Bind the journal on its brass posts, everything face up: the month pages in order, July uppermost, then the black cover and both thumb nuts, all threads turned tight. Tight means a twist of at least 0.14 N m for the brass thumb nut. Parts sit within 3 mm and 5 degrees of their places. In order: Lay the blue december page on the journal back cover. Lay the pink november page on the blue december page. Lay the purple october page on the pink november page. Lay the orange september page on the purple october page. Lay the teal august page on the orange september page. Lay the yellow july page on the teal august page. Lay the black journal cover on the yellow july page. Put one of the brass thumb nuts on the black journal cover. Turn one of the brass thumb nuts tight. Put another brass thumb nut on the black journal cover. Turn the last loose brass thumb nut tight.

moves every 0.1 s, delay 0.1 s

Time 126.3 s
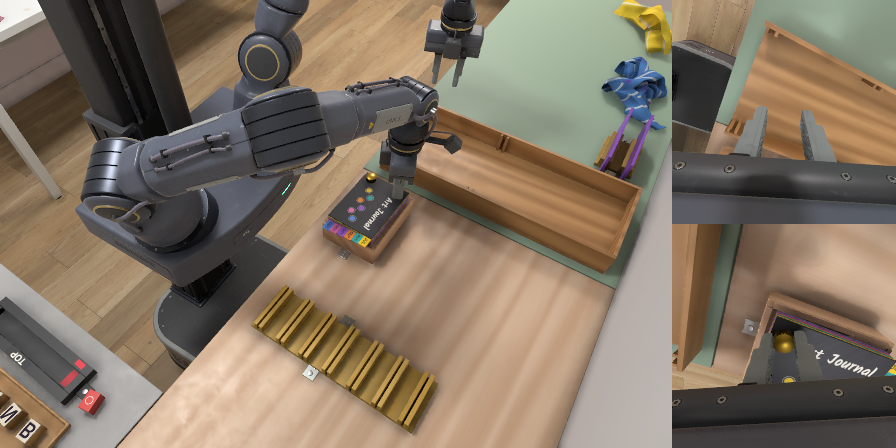C552 R533690418500600500475499403020e485599365 L561664475500600500597500477033e495566490

R499500500500553500500
R499500500500552500500
R499500500500553500500
R499500500500553500500
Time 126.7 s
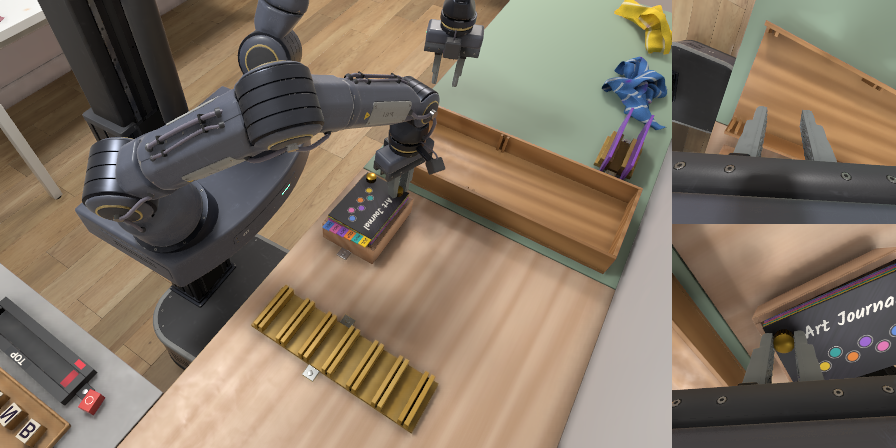C552 R533690418499600500413499451020e483594371 L561664475500600500597500477033e495566490

R499500500500553500500
R499500500500554500500
R499500500500552500500
R499500500500552500500
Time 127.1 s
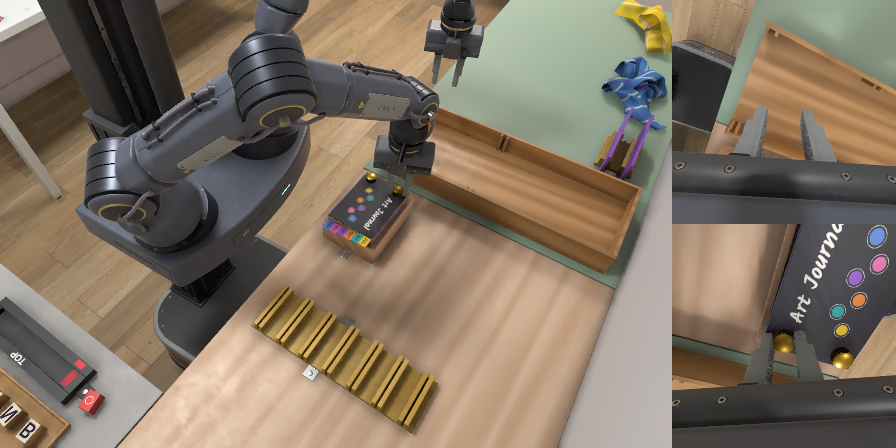C552 R533690418500600501407499538020e480589379 L561664475500600500597500477033e495566490

R499500500500553500500
R499500500500554500500
R499500500500554500500e496496515
R499500500500553500500
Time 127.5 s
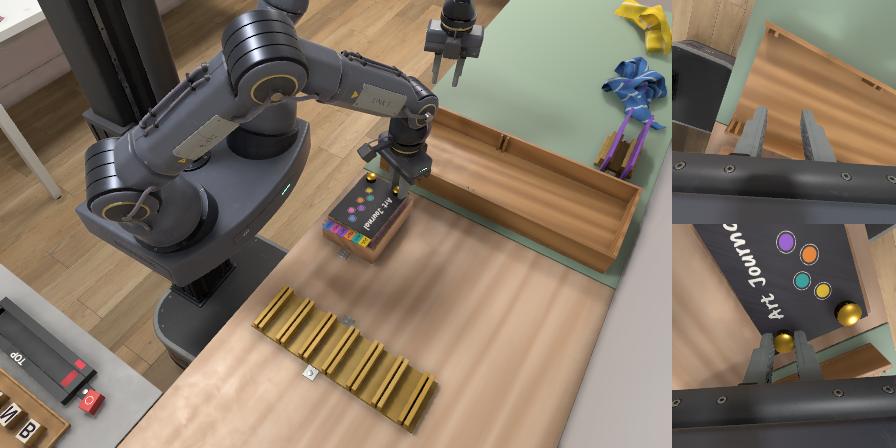C552 R533690418500600501454499589020e478587384 L561664475500600500597500477033e495566490

R499500500500554500500
R499500500500554500500
R499500500500552500500
R499500500500552500500
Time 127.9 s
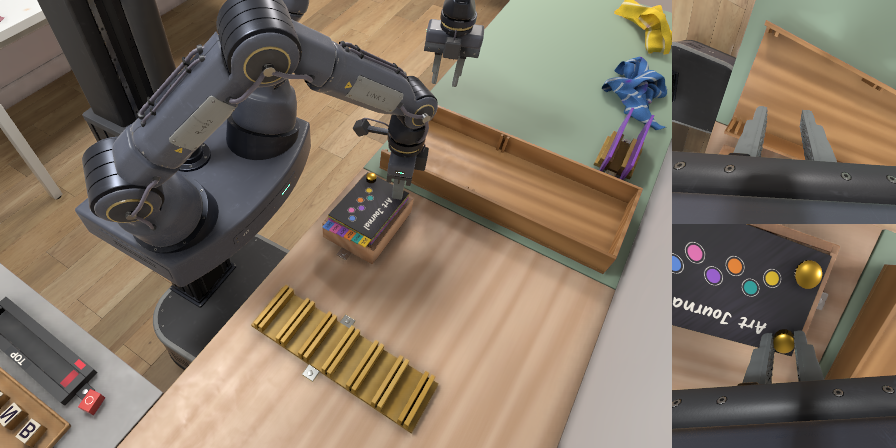C552 R533690418500600500541500591020e475585394 L561664475500600500597500477033e495566490

R499500500500554500500
R499500500500553500500
R499500500500553500500
R499500500500554500500
